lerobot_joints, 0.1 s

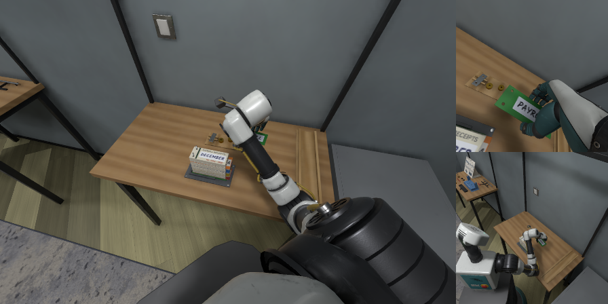R joints 15 26 122 -2 -110 53, 438 -406 173, 4 5 -100, 59 -81 -1, 53, tips 15 13 125, 21 81 126, 4 81 125, -12 80 122, -28 77 109. Torso joints 360. Base. Head -34 49. Camera 81 -68 659, 52 -36 -78, -56 -83 1
{"j1.pos": 14.6, "j2.pos": 25.7, "j3.pos": 121.7, "j4.pos": -2.3, "j5.pos": -109.6, "j6.pos": 53.4, "grip.pos": 55, "thumb_x.pos": 15.3, "thumb_y.pos": 13.1, "thumb_z.pos": 124.8, "index_x.pos": 21.1, "index_y.pos": 81.0, "index_z.pos": 125.7, "middle_x.pos": 4.0, "middle_y.pos": 80.8, "middle_z.pos": 125.4, "ring_x.pos": -12.2, "ring_y.pos": 80.2, "ring_z.pos": 122.0, "little_x.pos": -27.6, "little_y.pos": 77.4, "little_z.pos": 109.3, "t1.pos": 360.0, "forward.pos": 0.0, "left.pos": 0.0, "turn_left.pos": 0.0, "pan.pos": -34.3, "tilt.pos": 48.6}

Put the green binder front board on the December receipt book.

{"j1.pos": 14.6, "j2.pos": 25.9, "j3.pos": 121.4, "j4.pos": -2.1, "j5.pos": -109.4, "j6.pos": 53.5, "grip.pos": 40, "thumb_x.pos": 15.1, "thumb_y.pos": 18.9, "thumb_z.pos": 124.4, "index_x.pos": 21.1, "index_y.pos": 78.8, "index_z.pos": 125.6, "middle_x.pos": 4.1, "middle_y.pos": 79.7, "middle_z.pos": 125.3, "ring_x.pos": -12.1, "ring_y.pos": 79.2, "ring_z.pos": 121.9, "little_x.pos": -27.5, "little_y.pos": 77.3, "little_z.pos": 109.3, "t1.pos": 360.0, "forward.pos": -21.8, "left.pos": 8.0, "turn_left.pos": 5.6, "pan.pos": -34.2, "tilt.pos": 48.6}
